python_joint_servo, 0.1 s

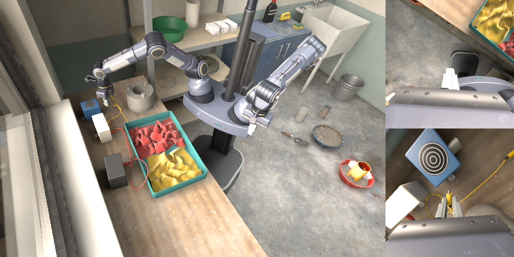R joints 0 47 -57 75 25 59 11, 481 -506 97, 2 -4 -100, -88 -47 0, 12. L joints -12 -5 -7 108 -21 80 9, 336 273 287, 0 0 -100, 0 -100 0, 0. Torso joints 521. Base. Camera 1069 400 1042, -58 -33 -75, -57 82 8
right.servo_j([0.006, 0.813, -0.988, 1.315, 0.437, 1.031, 0.186])
right.gripper.move(0.012)
left.servo_j([-0.203, -0.090, -0.116, 1.882, -0.364, 1.390, 0.158])
left.gripper.move(0.000)
torso.move(0.521)
base.move(0.000, 0.000, 0.000)

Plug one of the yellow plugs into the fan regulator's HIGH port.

right.servo_j([-0.085, 0.805, -0.925, 1.371, 0.381, 0.969, 0.058])
right.gripper.move(0.000)
